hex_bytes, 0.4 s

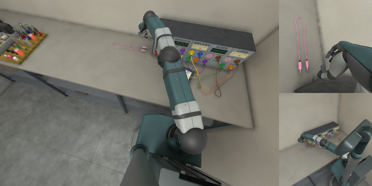R 39 603 801, 21 97 12, -49 0 87, 16, tips 17 25 106, 17 69 108, 6 43 74. Base. Camera 1616, 0 91 41, 100 0 0

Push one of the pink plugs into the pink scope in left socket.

8897FDA16800800800D3E800800800800800800800800800800800800
